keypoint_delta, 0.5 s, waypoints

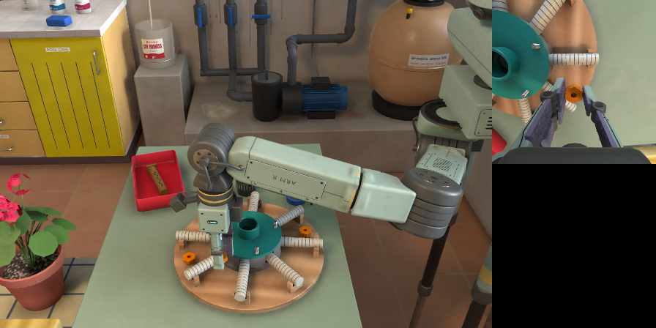R -67 663 661, 0 100 0, -12 0 -99, 26. Base. Camera 775, -1 56 83, 100 2 0

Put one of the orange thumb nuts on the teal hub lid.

R530491521460499479538500522 B499500500
